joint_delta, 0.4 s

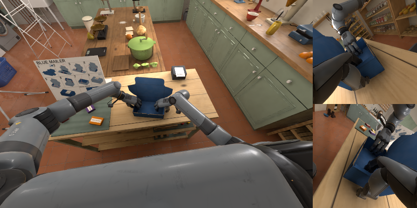R joints 6 26 -30 100 51 -62 -44, 472 -103 798, 1 2 -100, 34 94 2, 52, tips 17 13 124, 26 79 125, 6 83 125, -16 81 121. L joints 48 42 -69 75 114 -53 -83, 518 93 806, -2 -12 -99, 19 97 -12, 12, tips 17 -38 121, 25 -66 125, 6 -67 125, -15 -69 121. Torso joints 753. Head -8 59. Camera 115 -10 1493, 51 -7 -85, -14 -99 0

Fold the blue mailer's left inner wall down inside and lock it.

R506497493482491496505501t500500500i500501500m500500501r500501500 L513499483507476508529488t502485495i499517495m500509497r500503500
